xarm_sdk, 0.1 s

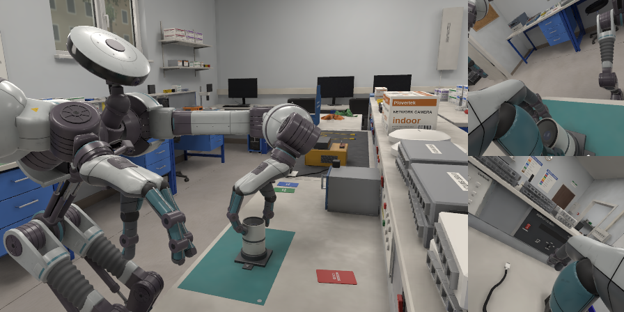R 585 -483 193, 28 -16 -95, 91 -28 31, 119, tips 21 -14 152, 30 130 154, 6 130 154. L 648 -133 95, 0 -1 -100, 74 67 0, 49, tips 30 -21 153, 33 -91 155, 8 -90 154. Base. Camera 877 -919 458, -32 92 -22, 94 33 -2
right.set_servo_cartesian([585.2, -483.3, 193.4, 161.9, 4.0, 71.8])
right.set_gripper_position(850)
right.move_thumb(21.4, -13.6, 151.9)
right.move_index(29.9, 129.6, 153.6)
right.move_middle(5.8, 130.3, 154.5)
left.set_servo_cartesian([648.1, -133.4, 95.2, -179.8, 0.7, 132.0])
left.set_gripper_position(349)
left.move_thumb(30.3, -21.3, 153.1)
left.move_index(33.5, -91.5, 154.9)
left.move_middle(8.0, -89.5, 154.0)
base.move(0.0, 0.0, 0.0)

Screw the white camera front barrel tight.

right.set_servo_cartesian([585.2, -483.5, 193.6, 161.9, 3.9, 71.8])
right.move_thumb(21.2, -13.5, 151.9)
right.move_index(30.0, 129.5, 153.6)
right.move_middle(5.7, 130.2, 154.5)
left.set_servo_cartesian([647.4, -133.9, 95.2, -180.2, 0.1, 122.5])
left.set_gripper_position(236)
left.move_thumb(18.3, -39.3, 150.1)
left.move_index(32.9, -81.8, 153.3)
left.move_middle(9.0, -82.9, 152.1)
base.move(0.1, 0.0, 0.0)
